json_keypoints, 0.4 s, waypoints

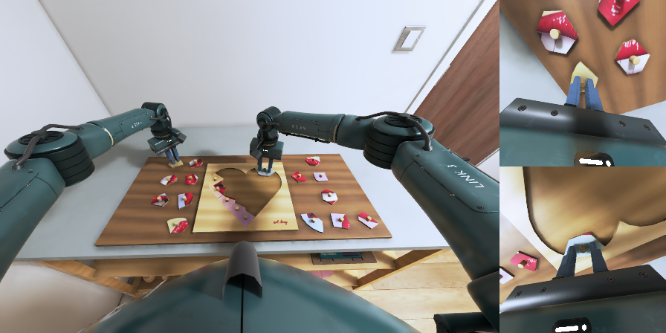R 567 -75 42, 0 0 -100, 29 96 0, 27. L 632 293 37, 0 1 -100, -77 64 0, 11. Base. Camera 111 -3 499, 71 -2 -70, -3 -100 0
{"right": {"points": [567.9, -75.4, 161.9, 560.6, -97.2, 41.9, 574.2, -52.7, 42.0]}, "left": {"points": [632.5, 292.1, 156.5, 620.6, 302.7, 36.6, 644.3, 283.1, 36.5]}, "base": [0.0, 0.0, 0.000]}

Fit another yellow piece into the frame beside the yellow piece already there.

{"right": {"points": [541.8, -90.9, 204.0, 528.9, -110.0, 84.0, 554.7, -71.2, 84.1]}, "left": {"points": [623.5, 267.6, 193.6, 615.1, 273.1, 73.6, 632.2, 262.8, 73.6]}}
